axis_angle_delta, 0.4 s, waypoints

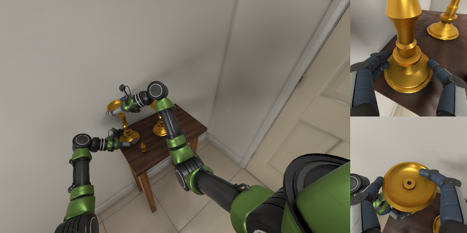R 725 24 1049, 72 51 -47, 61 -79 8, 91, tips 0 -62 146, 12 30 145, -12 63 146. L 720 28 829, 59 -66 -46, -78 -62 -11, 80, tips 0 49 145, 12 -46 147, -12 -49 146. Base. Camera 112 -29 1478, 69 -26 -67, -36 -93 0

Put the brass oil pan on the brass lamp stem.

right position: 0.0 0.0 -0.5; rotation: 0.12 0.57 0.81 0.1; gripper: 7.6; thumb: 0.0 1.6 0.2; index: 0.0 0.0 0.0; middle: 0.0 -2.5 0.1
left position: 0.0 0.0 -0.5; rotation: 0.76 0.61 0.23 0.4; gripper: 7.9; thumb: 0.0 0.0 0.0; index: 0.0 0.0 0.0; middle: 0.0 0.3 0.0
base: 0.0 0.0 0.0
